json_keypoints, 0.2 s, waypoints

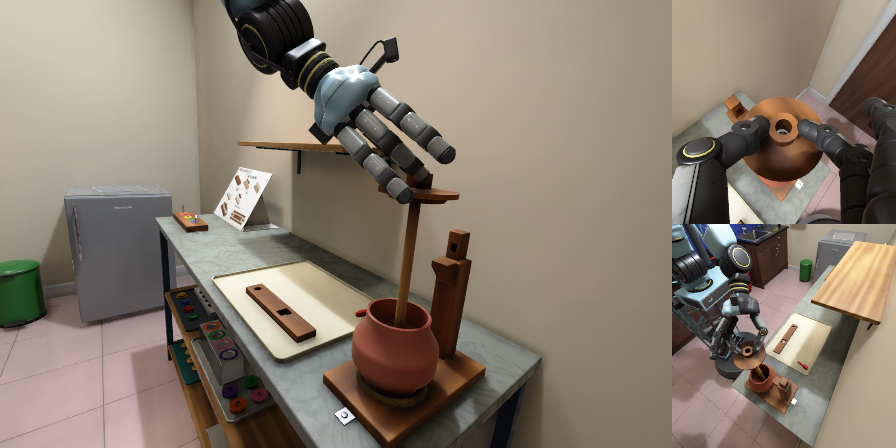R 628 -289 363, 40 -67 -62, -84 -54 3, 29, tips 0 -27 176, 30 95 176, 0 24 177, -30 97 176. Camera 246 -513 377, 70 68 -23, 71 -70 7
{"arm": {"points": [580.1, -208.8, 438.3, 648.9, -276.2, 362.7, 608.0, -302.2, 364.3], "thumb": [0.0, -27.4, 175.6], "index": [30.3, 94.6, 176.2], "middle": [0.0, 24.4, 177.0], "ring": [-30.3, 96.9, 175.8]}}

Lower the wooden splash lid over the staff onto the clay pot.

{"arm": {"points": [579.6, -208.7, 412.2, 642.2, -280.0, 336.9, 613.5, -298.3, 338.0], "thumb": [0.0, -14.2, 171.5], "index": [30.3, 94.4, 176.2], "middle": [0.0, 6.1, 170.9], "ring": [-30.3, 97.3, 175.7]}}
